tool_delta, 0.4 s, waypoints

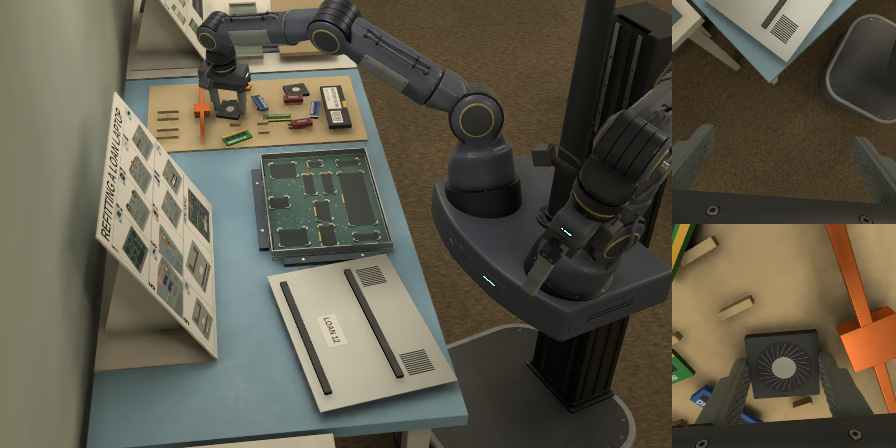R -242 1100 1917, 6 97 22, -97 0 24, 54. L 306 792 964, -22 96 18, 65 0 76, 110. Base. Camera 1907, 1 60 80, 100 -1 0

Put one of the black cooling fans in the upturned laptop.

R532469464500503514490 L500500500
